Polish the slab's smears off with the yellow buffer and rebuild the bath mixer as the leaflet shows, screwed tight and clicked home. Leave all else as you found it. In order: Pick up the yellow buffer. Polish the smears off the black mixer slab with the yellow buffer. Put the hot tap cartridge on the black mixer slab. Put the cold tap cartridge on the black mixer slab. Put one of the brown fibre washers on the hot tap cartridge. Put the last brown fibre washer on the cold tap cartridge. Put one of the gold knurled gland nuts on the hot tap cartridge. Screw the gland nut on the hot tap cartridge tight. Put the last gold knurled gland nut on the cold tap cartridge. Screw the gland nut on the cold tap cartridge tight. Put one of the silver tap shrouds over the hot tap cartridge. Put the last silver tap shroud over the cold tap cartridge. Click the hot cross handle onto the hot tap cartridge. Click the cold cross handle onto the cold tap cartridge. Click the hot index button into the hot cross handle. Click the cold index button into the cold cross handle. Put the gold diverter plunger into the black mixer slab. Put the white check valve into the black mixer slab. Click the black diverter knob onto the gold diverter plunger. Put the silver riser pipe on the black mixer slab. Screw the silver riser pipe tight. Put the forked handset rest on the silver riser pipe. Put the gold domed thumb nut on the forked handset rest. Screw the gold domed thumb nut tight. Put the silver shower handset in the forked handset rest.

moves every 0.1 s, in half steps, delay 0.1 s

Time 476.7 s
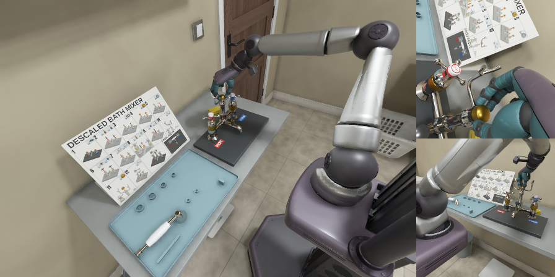C545 R502619435492599513402495481018t515530624i524563626m506564625r490540563l479539556e608556393

R498498496501602498500r500500497l500500498
R498498496500604500500t502519494l500500498
R498498499502596501500t502513497i498492498m500494498r500501497l500500498
R500498500502590501500t503516495i498491497m500493497l500501498
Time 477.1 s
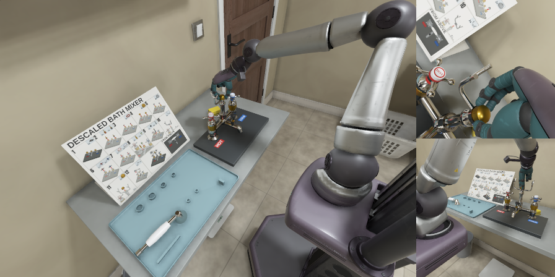C545 R502619435500599514404496528018t514530624i525562625m506563625r490540559l479540553e598540376

R501496498502588501500t504518494m500492497e398458403
R501496498502588501500t504520494i498490497m500491497r499501498l500501499
R500496500502588501500l500501499
R500496500502596501500r500501499
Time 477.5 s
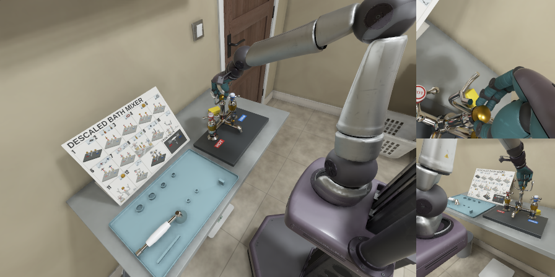C545 R502619435507599512430496572018t514530624i524562625m506564625r490541557l479541552e581531359

R499496502503606500500t505518494i498488496m499489496r500501499
R499496502503598500500t502510497i499493498m499494498r500501500e432520519
R500496500502566497500t500501500i500499500m500499500r500499500
R503496500501532498500t499498500i500502500m501502500r500499500
